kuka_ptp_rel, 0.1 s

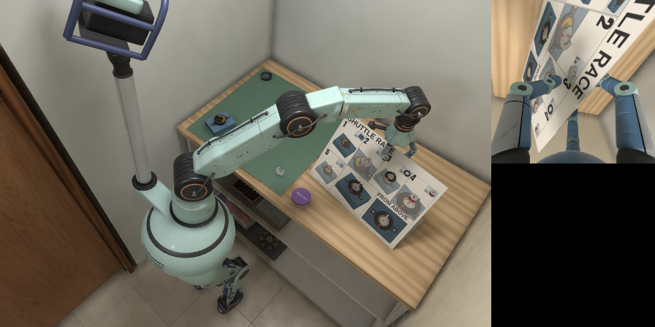R joints 38 44 49 6 78 -30, 530 -392 249, 8 -1 -100, 99 -14 8, 50, tips 0 -29 147, 28 16 146, -33 18 145. Torso joints 296. Base. Camera -386 -577 1281, 43 40 -81, 69 -73 0

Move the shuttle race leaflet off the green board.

PTP_REL {A1 -0.07, A2 -0.04, A3 -1.42, A4 0.18, A5 1.13, A6 0.23}
GRIP(44.3)
SET_middle({middle_x 4.0, middle_y -1.5, middle_z -0.2})
